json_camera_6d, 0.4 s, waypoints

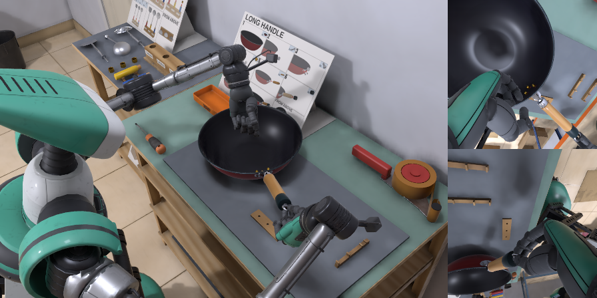R 152 145 984, -19 -39 90, -24 91 34, 0, tips 15 39 124, 23 53 125, 6 53 125, -10 43 56, -22 42 51. L 87 -40 1158, 19 89 -42, -13 -41 -91, 5, tips 18 -32 107, 18 -62 108, 6 -44 74, -10 -41 66, -21 -39 60. Base. Camera 952, -8 -73 -68
{"right": {"position": [0.152, 0.145, 0.984], "rotation": [0.953, 0.150, 0.262, -0.237, 0.910, 0.340], "gripper": 0.000, "thumb": [0.015, 0.039, 0.124], "index": [0.023, 0.053, 0.125], "middle": [0.006, 0.053, 0.125], "ring": [-0.010, 0.043, 0.056], "little": [-0.022, 0.042, 0.051]}, "left": {"position": [0.087, -0.040, 1.158], "rotation": [0.974, -0.222, -0.036, -0.126, -0.406, -0.905], "gripper": 0.005, "thumb": [0.018, -0.032, 0.107], "index": [0.018, -0.062, 0.108], "middle": [0.006, -0.044, 0.074], "ring": [-0.010, -0.041, 0.066], "little": [-0.021, -0.039, 0.060]}, "base": [0.000, 0.000, 0.000]}

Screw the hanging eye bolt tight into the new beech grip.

{"right": {"position": [0.152, 0.144, 0.984], "rotation": [0.953, 0.150, 0.263, -0.237, 0.910, 0.340], "gripper": 0.001, "thumb": [0.015, 0.037, 0.124], "index": [0.023, 0.055, 0.125], "middle": [0.006, 0.054, 0.125], "ring": [-0.010, 0.043, 0.056], "little": [-0.022, 0.042, 0.051]}, "left": {"position": [0.087, -0.040, 1.158], "rotation": [0.974, -0.223, -0.036, -0.126, -0.406, -0.905], "gripper": 0.005, "thumb": [0.018, -0.032, 0.107], "index": [0.018, -0.061, 0.108], "middle": [0.006, -0.043, 0.074], "ring": [-0.010, -0.040, 0.066], "little": [-0.021, -0.039, 0.060]}, "base": [0.000, 0.000, 0.000]}
